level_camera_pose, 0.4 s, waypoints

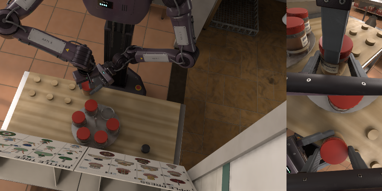R -110 1256 645, 0 100 0, -89 0 -46, 59. L -106 1298 647, -73 34 -59, -63 0 78, 57. Base. Camera 2227, 12 90 43, 99 -13 0
R473814411500600500411500454059 L473824412427534441437500578057 B500500500

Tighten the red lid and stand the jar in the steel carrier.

R472814411500600500409500459045 L474825412428534440436500577079
